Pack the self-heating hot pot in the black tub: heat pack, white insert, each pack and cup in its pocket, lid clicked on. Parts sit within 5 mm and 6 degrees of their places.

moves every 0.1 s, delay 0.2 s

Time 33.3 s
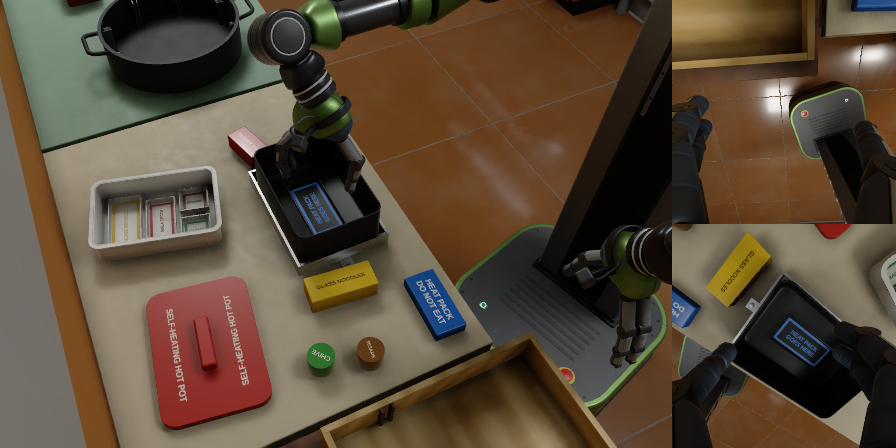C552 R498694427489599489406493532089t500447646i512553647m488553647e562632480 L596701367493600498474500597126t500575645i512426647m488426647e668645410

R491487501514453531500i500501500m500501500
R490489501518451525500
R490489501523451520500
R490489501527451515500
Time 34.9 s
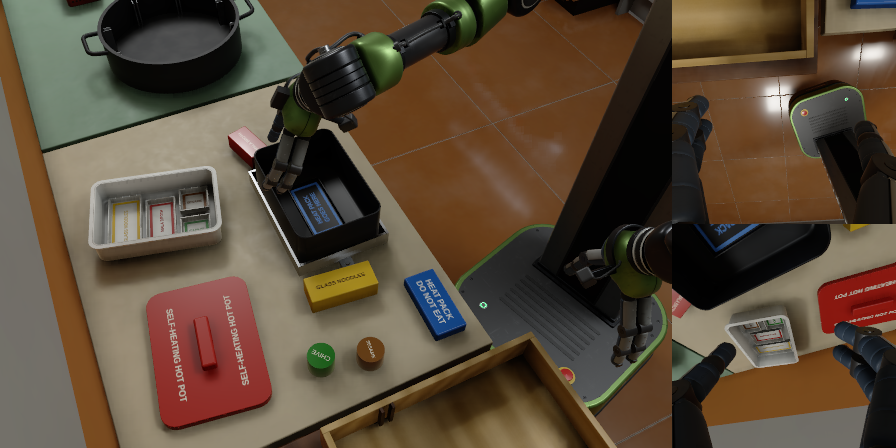C552 R481687429458591497507500400089t500446646i512553647m488553647e570633471 L596701368493600498474500597126t500575645i512426647m488426647e668645410

B501497501
B504488503
B509477506
R497501503500500500500 B514465509
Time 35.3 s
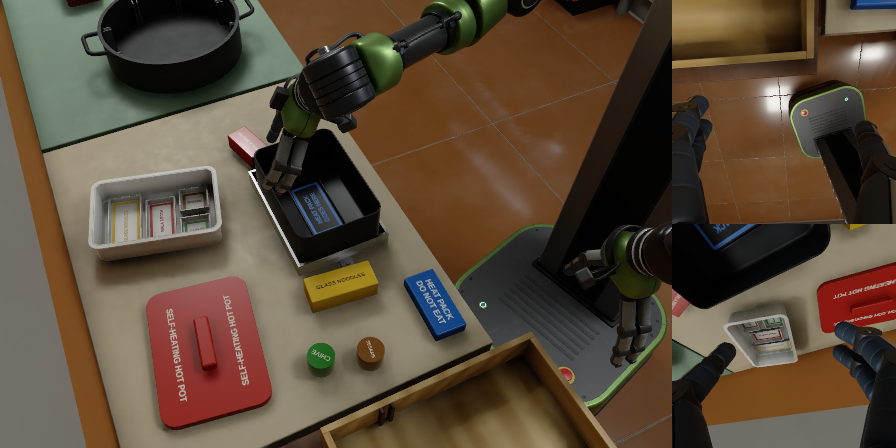C552 R480686428458591497507500400089t500446646i512553647m488553647e569633471 L596702367493600498474500597126t500575645i512426647m488426647e668645411

B517456512
B520449514
B522444515
B523441516
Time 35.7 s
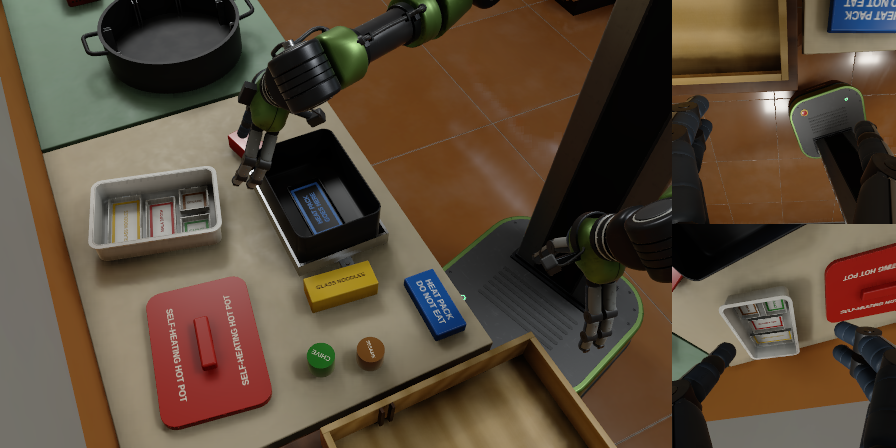C552 R466687432458591496510500400089t500446646i512553647m488553647e556632476 L584701374493600498471500596126t500575645i512426647m488426647e656645418

B522441516
B522444515
B520448514
B518454512
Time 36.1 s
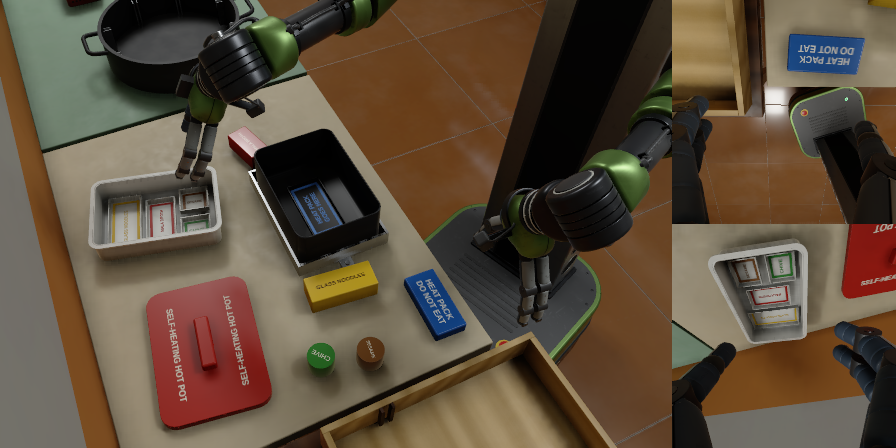C552 R443687436458591494515500401089t500446646i512553647m488553647e532632484 L564701385493600498467500594126t500575645i512426647m488426647e635645431

B514462510
B511473508
B506484505
hold
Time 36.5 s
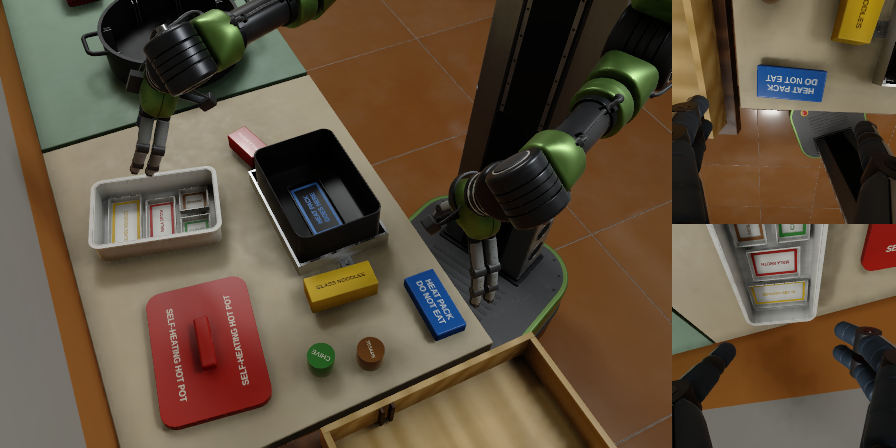C552 R425687439459591492518500402089t500446646i512553647m488553647e510633490 L547701392494600497463500593126t500575645i512426647m488426647e615645443

hold
hold
hold
hold
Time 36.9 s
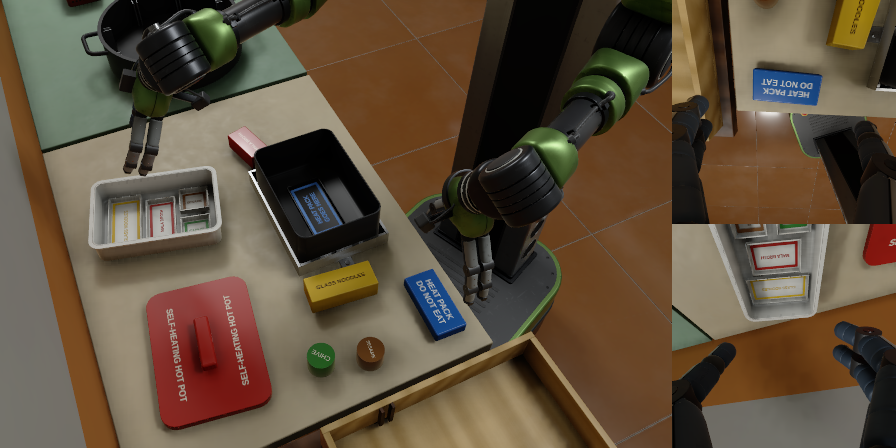C552 R426686438458591492519500402089t500446646i512553647m488553647e509633491 L548701392493600497463500593126t500575645i512426647m488426647e614645443

hold
hold
hold
hold
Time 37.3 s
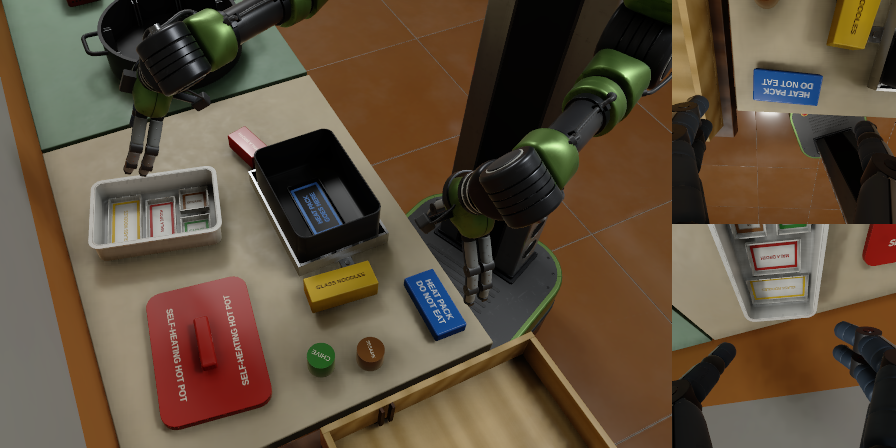C552 R425687438459591492519500402089t500446646i512553647m488553647e509632491 L547701392493600497463500593126t500575645i512426647m488426647e614645443

hold
hold
hold
hold
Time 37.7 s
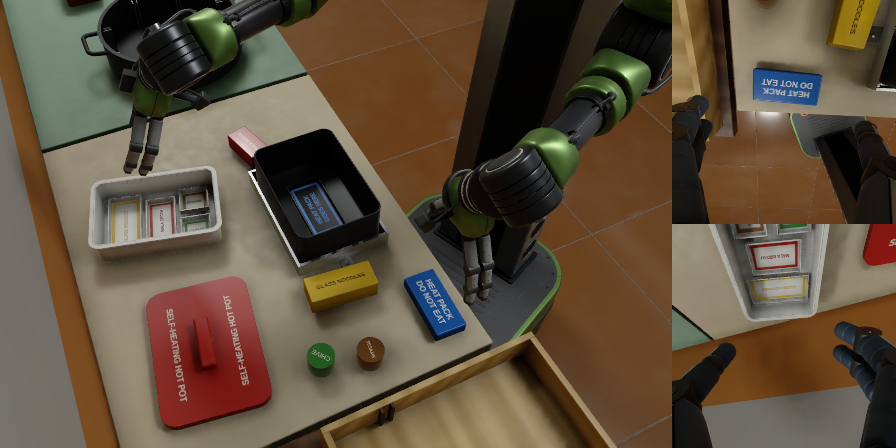C552 R425687438458591492519500402089t500446646i512553647m488553647e509633491 L548701392493600497463500593126t500575645i512426647m488426647e614645443

R500501501 L500500501
R501505501e499505499 L501505501e499506499
R501513501e499514499 L501514501e499514499
R501522501e499521499 L501523501e499522499
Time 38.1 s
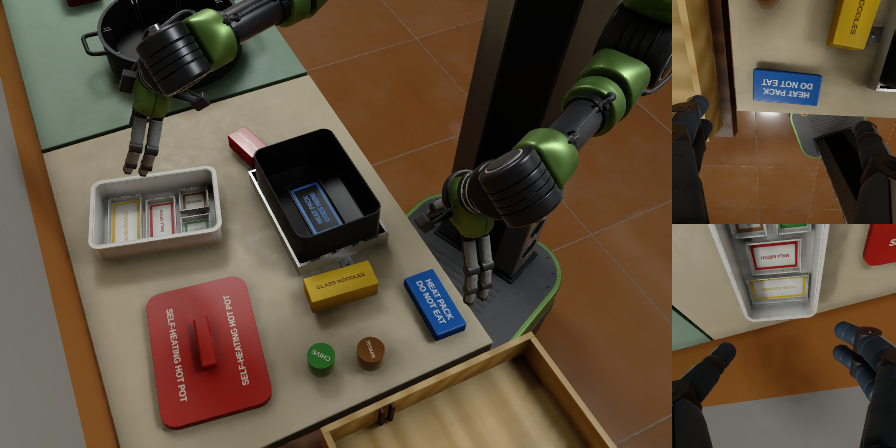C552 R425687438458591492519500402089t500446646i512553647m488553647e509632491 L547702392493600497463500593126t500575645i512426647m488426647e614645443

R501530501e499525499 L501530501e499525499
R501530501e499525499 L500530500e499526499
R501528501e499525499 L500528500e499526499
R501525501e499525499 L501525501e499526499
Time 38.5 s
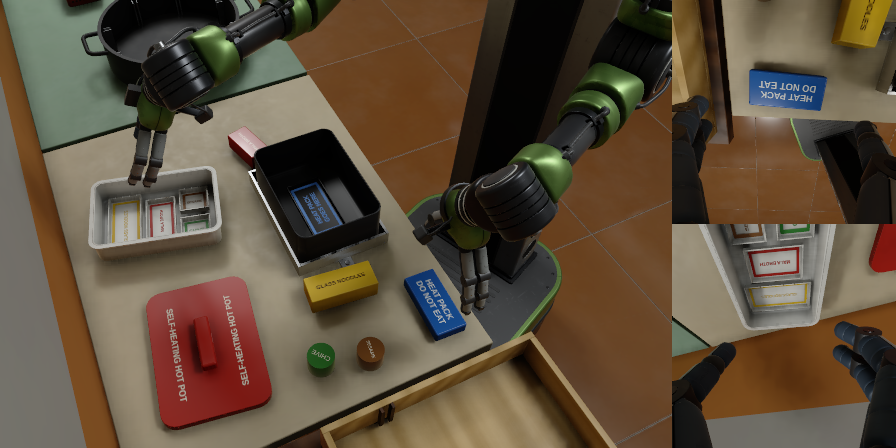C552 R425695438458591492519500402089t500446646i512553647m488553647e509638491 L547710392493600497463500593126t500575645i512426647m488426647e614651443

R501524501e499525499 L501524501e499526499
R501520501e499525499 L501521501e499526499
R501513501e499519499 Le499520499
hold
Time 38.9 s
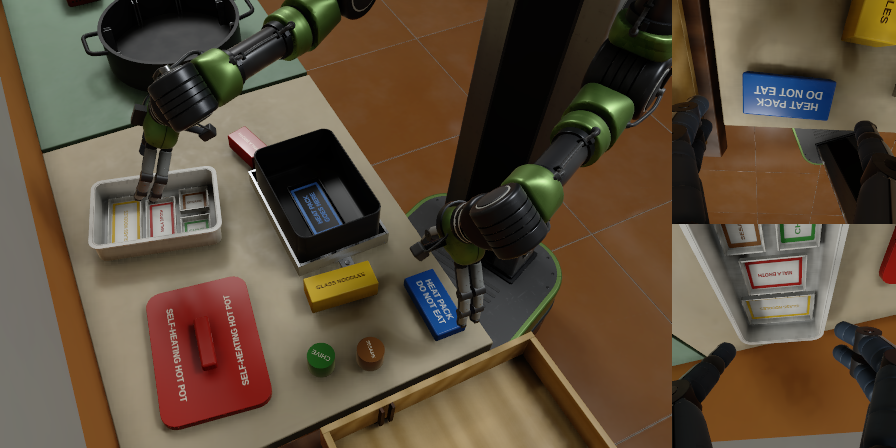C552 R425704438458591492519500402089t500446646i512553647m488553647e509647491 L547719392493600497463500593126t500575645i512426647m488426647e614659443

L501501501
hold
hold
hold
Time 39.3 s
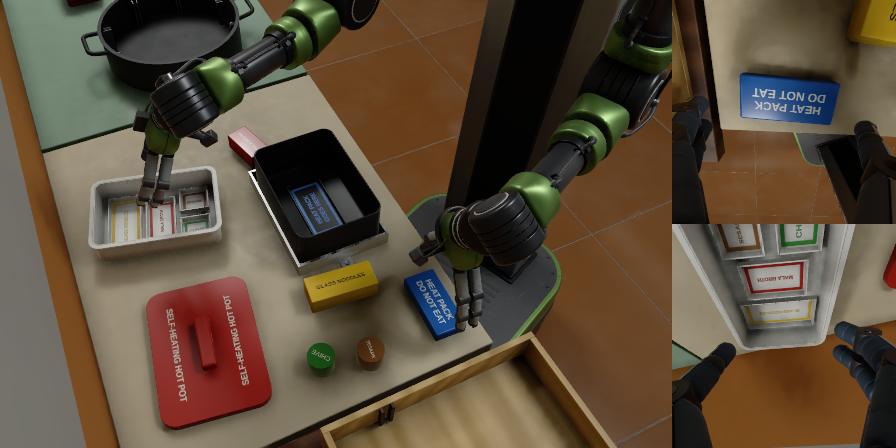C552 R425706438458591492519500402089t500446646i512553647m488553647e509652491 L547721392493600497463500593126t500575645i512426647m488426647e614664443

hold
R500499500 L498509501
L496519502500501500500
L495526502
L496527502500501500500
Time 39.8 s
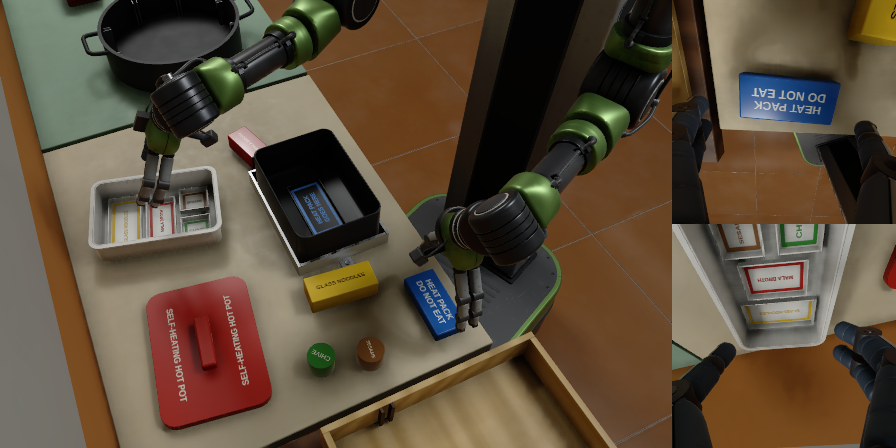C552 R425707438458591492519500402089t500446646i512553647m488553647e509652491 L547722392493600497463500593126t500575645i512426647m488426647e614664443

L497525502
L499521501
L500513501
hold
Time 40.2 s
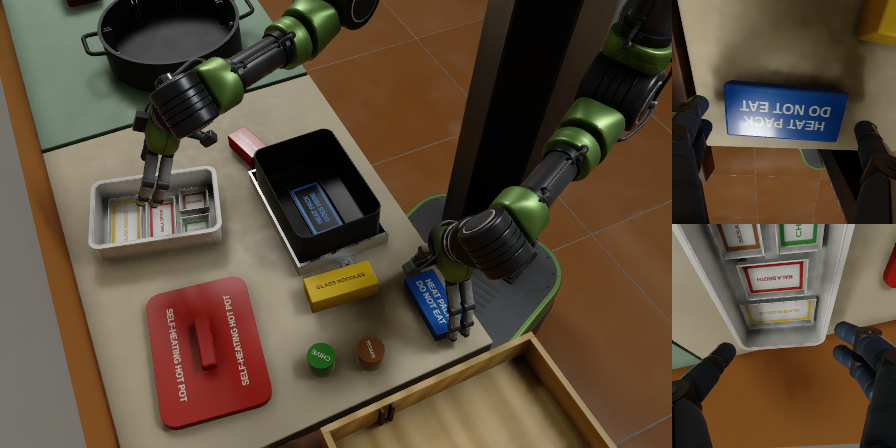C552 R425706438458591492519500402089t500446646i512553647m488553647e509652491 L546731392494600498464500593126t500575645i512426647m488426647e612664442

L501502501
hold
hold
hold
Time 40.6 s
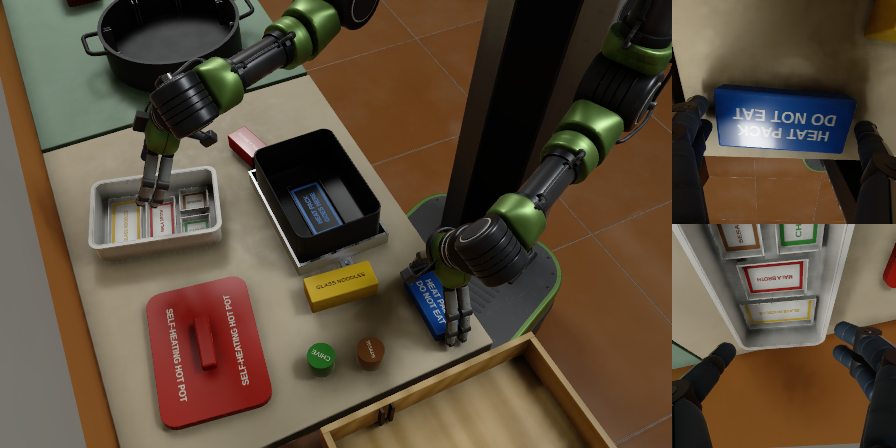C552 R425706438458591492519500402089t500446646i512553647m488553647e509652491 L546734393494600498464500593126t500575645i512426647m488426647e612664442

hold
hold
L501499501
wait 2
Lt500491500i500509500m500509500
Lt500488500i500512500m500512500
Lt500488500i500511500m500511500
Lt500496500i500499500m500499500
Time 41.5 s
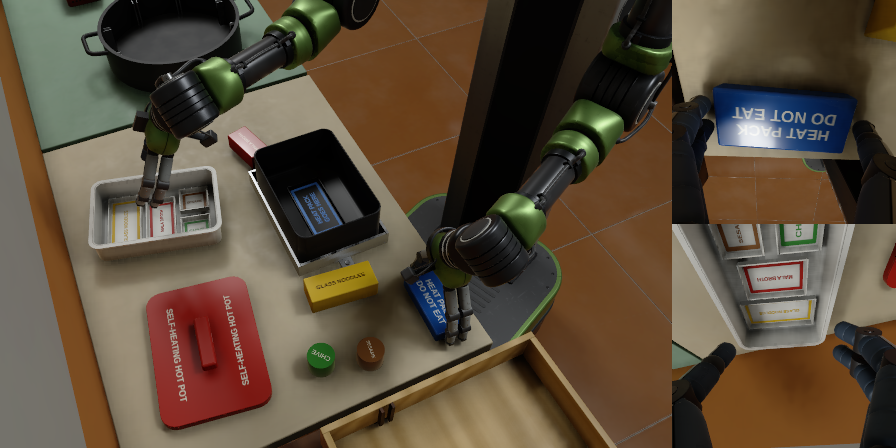C552 R425706438458591492519500402089t500446646i512553647m488553647e509652491 L546734393494600498464500593123t500571646i512431647m488431647e612664442

Lt500497502i500502501m500502501
Lt500493504i500506503m500506503
Lt500491503i500511503m500511503
Lt500490503
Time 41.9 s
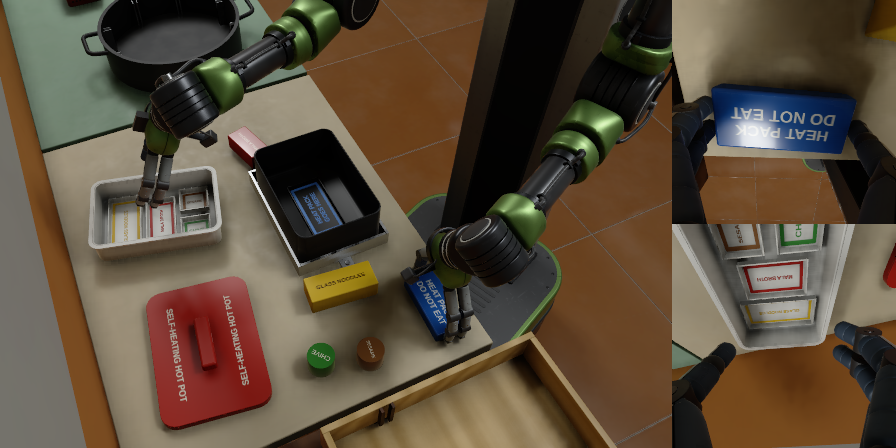C552 R425706438458591492519500402089t500446646i512553647m488553647e509652491 L546734393494600498464500593117t500567646i512433647m488433647e612664442

L501494501t500489502
L501486501
L498475503
L493464508
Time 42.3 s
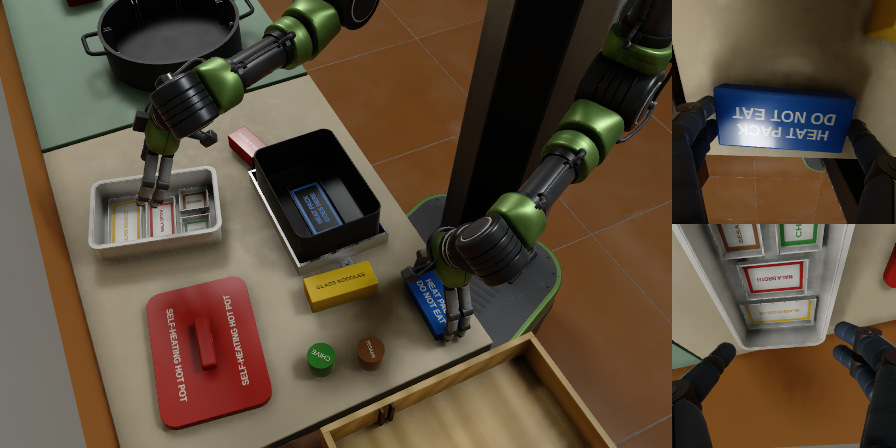C552 R425707438458591492519500402089t500446646i512553647m488553647e509652491 L546733393494600498464500593115t500566646i512434647m488434647e612664442

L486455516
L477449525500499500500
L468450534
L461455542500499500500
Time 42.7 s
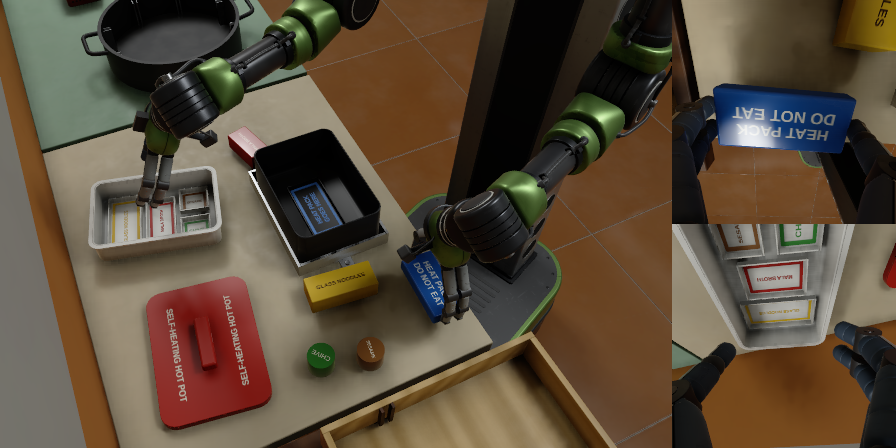C552 R425706438458591492519500402089t500446646i512553647m488553647e509652491 L543721396493600497464500593115t500566646i512434647m488434647e613664443

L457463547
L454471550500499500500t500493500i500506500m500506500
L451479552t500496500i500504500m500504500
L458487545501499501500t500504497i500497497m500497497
